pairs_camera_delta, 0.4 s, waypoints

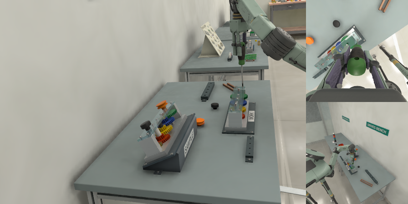R 411 -240 1483, 11 94 32, 83 -26 49, 33. Base. Camera 568, -11 -94 -32

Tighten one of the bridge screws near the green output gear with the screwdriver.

position x=+0 y=-3 z=-4 rotation rx=-2.5 ry=-24.8 rz=-7.9 grip=-32
